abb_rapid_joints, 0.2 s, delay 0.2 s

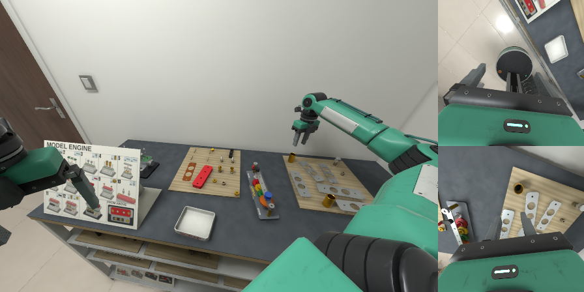R joints 129 91 -117 82 88 -101 6, 444 -731 170, 0 1 -100, -25 -97 -1, 42. L joints 117 39 -83 120 -60 99 -95, 410 120 318, 0 0 -100, 0 -100 0, 110. Torso joints 552. Base. Head -32 33. Camera 128 -54 563, 71 -44 -55, -53 -85 0
T_ROB_R: MoveAbsJ [128.6,90.7,-117.4,81.7,88.1,-100.8,5.7], vmax, fine, tool0;
T_ROB_R: g_MoveTo 42.5;
T_ROB_L: MoveAbsJ [116.5,39.0,-83.2,120.2,-60.1,99.1,-95.1], vmax, fine, tool0;
T_ROB_L: g_MoveTo 110.0;
Set_torso [551.8];
Set_base [0.0,0.0,0.0];
Set_head [-32.1,33.0];

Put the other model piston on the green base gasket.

T_ROB_R: MoveAbsJ [128.4,90.6,-117.5,81.4,88.1,-100.7,5.5], vmax, fine, tool0;
T_ROB_L: MoveAbsJ [116.6,38.7,-83.2,120.1,-60.1,99.0,-94.9], vmax, fine, tool0;
Set_base [-3.1,-7.1,-1.2];
